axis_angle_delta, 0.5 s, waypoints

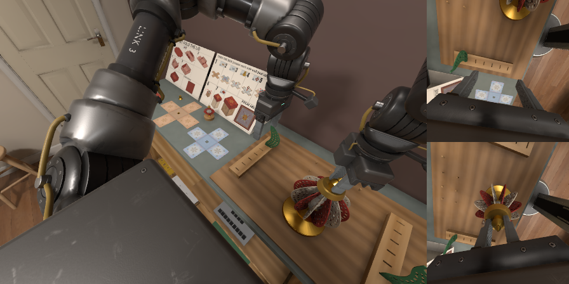R 469 -5 231, 0 0 -100, -88 -47 0, 25. L 499 224 243, 0 0 -100, -100 4 0, 82. Base. Camera 105 58 594, 48 50 -72, 72 -69 0

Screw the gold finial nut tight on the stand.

right position: 0.0 0.0 -0.2; rotation: 0.00 0.00 -1.00 33.3; gripper: 1.2
left position: 0.1 -0.1 0.0
base: 0.0 0.0 0.0
